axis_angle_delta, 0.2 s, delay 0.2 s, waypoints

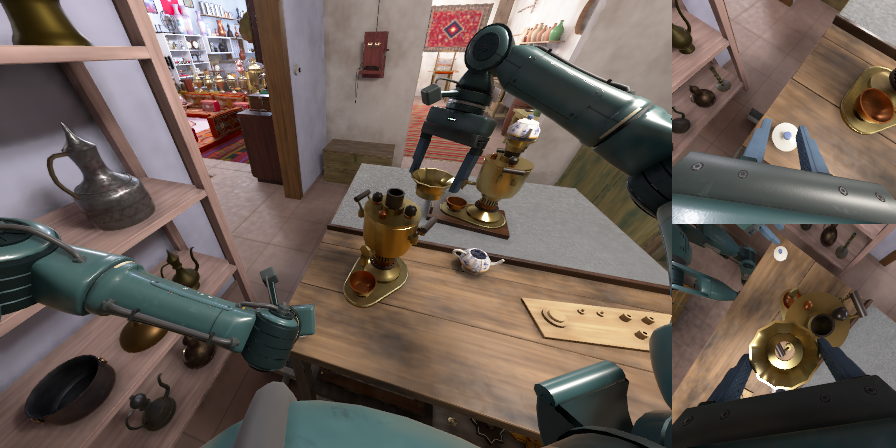R 476 -317 348, -8 24 -97, 95 32 0, 90. L 405 11 89, 63 -9 -77, -15 -99 0, 36. Base. Head -14 38. Camera 113 -21 556, 76 -19 -62, -24 -97 0

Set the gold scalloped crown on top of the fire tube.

right position: 0.0 0.0 0.0; rotation: -0.02 0.20 0.98 1.0; gripper: 8.0
left position: -0.8 -1.0 -1.0; rotation: -0.08 -0.31 -0.95 4.7
base: 0.0 0.0 0.0
